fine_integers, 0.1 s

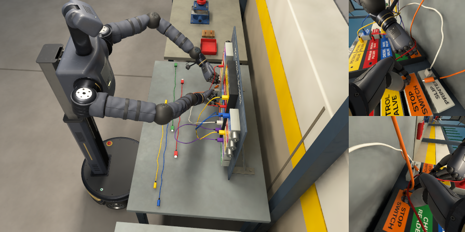R 692 79 76, 81 -11 -57, 14 99 0, 1, tips 15 35 125, 17 57 127, 6 45 62, -10 43 56, -22 42 51. L 707 189 144, 80 -6 -60, 8 100 0, 0, tips 12 -42 122, 17 -49 124, 7 -45 63, -10 -43 56, -22 -42 51. Base. Camera 435 -960 1260, 0 62 -78, 100 -1 0
69218,7942,7589,1477,21743,-824,60,1506,3544,12505,1689,5740,12669,627,4468,6240,-1006,4338,5575,-2182,4201,5115,70722,18901,14429,883,22074,-442,0,1171,-4236,12244,1736,-4893,12359,657,-4483,6304,-989,-4334,5580,-2213,-4154,5105,0,0,0

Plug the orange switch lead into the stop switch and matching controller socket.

70570,7162,7219,1402,20833,-883,0,1792,6537,11215,2173,2714,11246,622,4472,6278,-1018,4363,5538,-2126,4150,5168,71432,18923,13933,983,21340,-593,0,1819,-6319,11301,2090,-2917,11271,654,-4486,6297,-1005,-4268,5634,-2183,-4154,5109,0,0,0
